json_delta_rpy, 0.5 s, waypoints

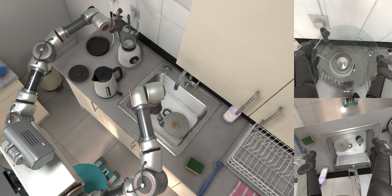R 580 -149 392, 0 0 -100, 0 100 0, 126, tips 0 -75 145, 23 74 147, 0 74 147, -23 74 147. L 872 398 349, 76 5 -65, 7 -100 1, 126, tips 0 88 137, 23 -66 147, 0 -68 147, -23 -64 148. Base. Camera 251 -422 1441, 32 30 -90, 74 -67 4

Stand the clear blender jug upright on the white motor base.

{"right": {"position": {"x": -1.2, "y": -0.2, "z": 0.8}, "rotation": {"roll": 0.0, "pitch": -0.1, "yaw": 0.0}}, "left": {"position": {"x": -1.3, "y": -1.5, "z": -12.0}, "rotation": {"roll": 0.3, "pitch": 0.0, "yaw": -0.1}, "grip": 0.97, "thumb": {"thumb_x": 0.0, "thumb_y": -16.5, "thumb_z": 8.0}, "index": {"index_x": 0.0, "index_y": 17.3, "index_z": 2.9}, "middle": {"middle_x": 0.0, "middle_y": 12.0, "middle_z": 2.5}, "ring": {"ring_x": 0.0, "ring_y": 16.2, "ring_z": 2.4}}, "base": {"forward": 0.1, "left": 0.0, "turn_left": 0.0}}
